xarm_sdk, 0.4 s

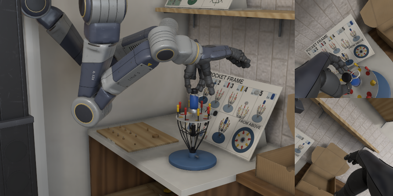R 380 -359 377, 57 -10 -82, 81 -14 58, 96, tips 15 -12 123, 21 106 124, 4 106 125, -13 107 122, -28 104 102. L 533 -85 275, 0 -1 -100, -100 0 0, 30, tips 15 -24 124, 24 -69 125, 6 -69 125, -10 -40 65, -22 -39 59. Base. Camera -487 -1110 597, 60 76 -24, 78 -62 0
right.set_servo_cartesian([380.1, -359.5, 376.9, 144.9, 0.0, 80.5])
right.set_gripper_position(850)
right.move_thumb(15.0, -12.0, 123.1)
right.move_index(21.1, 105.7, 124.2)
right.move_middle(4.0, 106.3, 125.3)
right.move_ring(-12.5, 106.7, 121.6)
right.move_little(-28.1, 104.4, 102.2)
left.set_servo_cartesian([532.6, -85.4, 275.2, 179.9, -0.5, -89.8])
left.set_gripper_position(261)
left.move_thumb(14.9, -24.4, 124.1)
left.move_index(24.1, -69.0, 125.2)
left.move_middle(5.8, -68.8, 124.8)
left.move_ring(-9.7, -40.5, 64.7)
left.move_little(-21.5, -39.4, 58.6)
base.move(0.0, 0.0, 0.0)

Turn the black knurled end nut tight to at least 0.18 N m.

right.set_servo_cartesian([380.5, -360.5, 376.5, 144.9, 0.0, 80.5])
left.set_servo_cartesian([532.4, -86.4, 275.1, 179.8, -0.1, -46.4])
left.set_gripper_position(180)
left.move_thumb(14.8, -28.4, 124.1)
left.move_index(24.1, -63.8, 125.2)
left.move_middle(6.5, -63.6, 124.9)
left.move_ring(-9.8, -39.9, 65.5)
left.move_little(-21.3, -39.3, 58.7)
base.move(-0.1, -0.1, 0.0)
